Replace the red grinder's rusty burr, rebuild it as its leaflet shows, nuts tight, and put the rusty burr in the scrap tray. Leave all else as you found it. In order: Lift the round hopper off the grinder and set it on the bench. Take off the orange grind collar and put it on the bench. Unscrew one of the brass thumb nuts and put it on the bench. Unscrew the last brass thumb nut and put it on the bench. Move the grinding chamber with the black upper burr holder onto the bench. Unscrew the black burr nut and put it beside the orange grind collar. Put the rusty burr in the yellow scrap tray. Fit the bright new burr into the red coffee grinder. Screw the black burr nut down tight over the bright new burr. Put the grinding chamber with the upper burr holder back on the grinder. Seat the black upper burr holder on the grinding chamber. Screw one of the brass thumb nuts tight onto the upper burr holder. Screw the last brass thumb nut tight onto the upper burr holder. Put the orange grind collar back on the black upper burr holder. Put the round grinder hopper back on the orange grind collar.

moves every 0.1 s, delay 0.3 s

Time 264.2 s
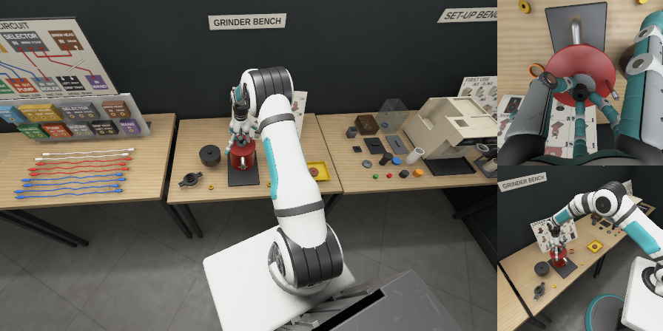C555 R490706431500600500435500576029t500478646i610464632m513518646r487519646l390464632e510581353

R500499499500449500500
R500499499500449500500
R501499499500449500500
R501499499501449500500
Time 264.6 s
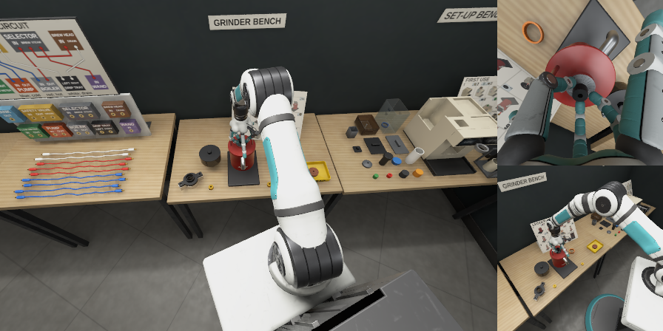C555 R490706431500600500400500509032t500476647i611464631m514519647r486519647l389464631e510581353

R501499499500449501500
R500499499500449500500
R500500499500449500500
R501499499500449500500t500501500i502499498m499499500l498499498
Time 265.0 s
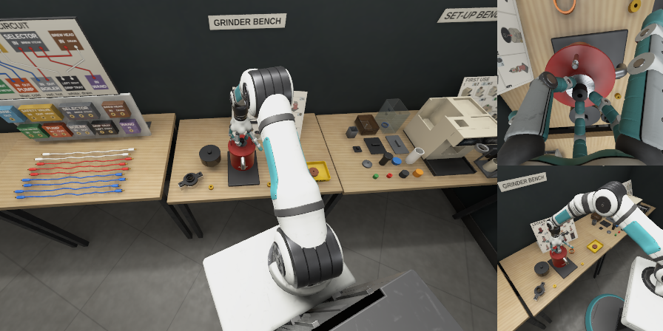C555 R490706431500600500423500437031t500476647i611464631m514519647r486518646l389464631e509581353

R501499499500462500500t500504500m497496500r502497500
R501499500500480500500t500505500r503497500
Rt500505500m497495500r503496500l499500499
R501499499500501501500t500505500m497496500r503496500
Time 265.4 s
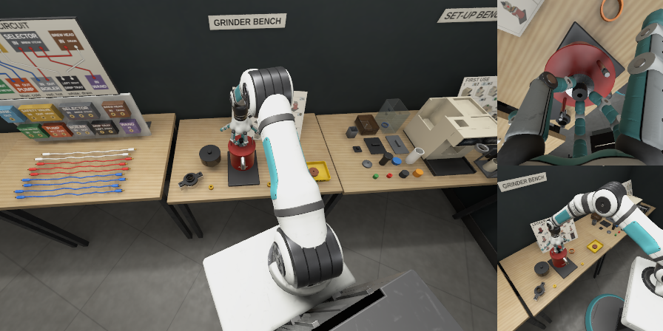C555 R490706431500600500486500401031t500476647i612464630m514519647r486519646l388464630e510581353

R501499499500506501500t500503500r503496500
R501499499500510500500t500504497i499500500m497497497r502498498
R501499499500523500500t500509494i497501503m494493494r504494495l502501502
R501499499500540500500t500512493i494502506m493491494r505492494l505502505
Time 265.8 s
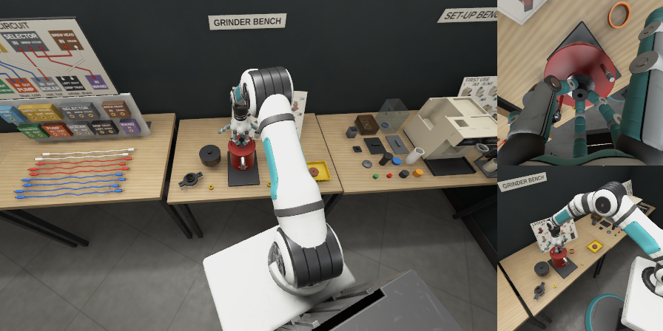C555 R490706431500600500495500400022t500481647i613463629m511515648r489515647l388464630e510581353

R501499499500550500500t500510495i493503506m494493495r504493496l507502506
R501498499500552499500t500511495i493503506m493492495r505492496l508502506
R501498499500553499500t500513493i494502505m492490493r506491494l506502505
R501498499500553500500i495501503l505502503
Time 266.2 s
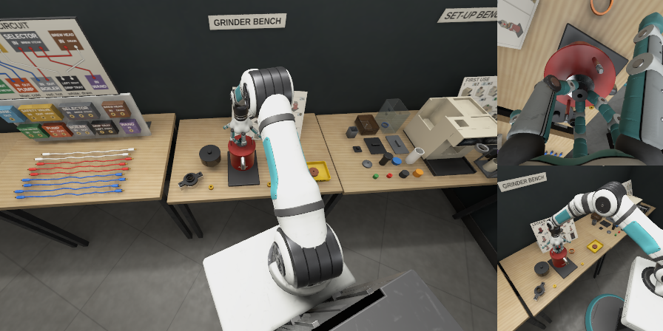C555 R490707431500600500452499412020t500482646i608465634m511514646r489515646l392465633e510581353

R501498499501552500500l504502503
R501498499500552500500i498501501r507491494l504501502
R501498499500553500500i495502503l505501503
R501498499500553500500
